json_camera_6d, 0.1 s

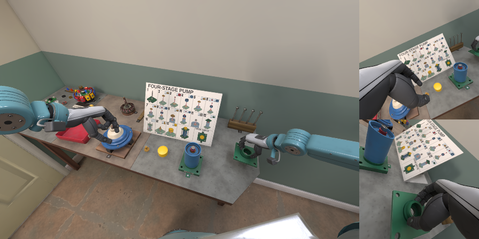R 319 151 644, 0 70 71, -47 -63 62, 40, tips 15 18 124, 23 72 125, 5 74 126. L -214 48 433, 33 71 62, -23 70 -68, 15, tips 15 -26 125, 15 -68 126, 7 -44 74. Base. Camera 684, 0 -70 -72
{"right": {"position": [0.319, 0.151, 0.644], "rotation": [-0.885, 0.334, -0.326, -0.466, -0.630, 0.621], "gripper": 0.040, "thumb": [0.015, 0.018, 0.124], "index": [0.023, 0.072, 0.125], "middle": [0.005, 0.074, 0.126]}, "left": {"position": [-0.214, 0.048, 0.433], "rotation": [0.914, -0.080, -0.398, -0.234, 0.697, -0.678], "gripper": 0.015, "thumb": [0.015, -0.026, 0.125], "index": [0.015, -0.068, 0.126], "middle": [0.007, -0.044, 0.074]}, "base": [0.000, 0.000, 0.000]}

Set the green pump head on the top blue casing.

{"right": {"position": [0.281, 0.121, 0.613], "rotation": [-0.877, 0.344, -0.336, -0.481, -0.625, 0.615], "gripper": 0.025, "thumb": [0.019, 0.058, 0.110], "index": [0.021, 0.052, 0.119], "middle": [0.005, 0.052, 0.117]}, "left": {"position": [-0.215, 0.048, 0.433], "rotation": [0.914, -0.080, -0.398, -0.234, 0.697, -0.677], "gripper": 0.015, "thumb": [0.015, -0.026, 0.125], "index": [0.015, -0.068, 0.125], "middle": [0.006, -0.044, 0.074]}, "base": [0.000, 0.000, 0.000]}
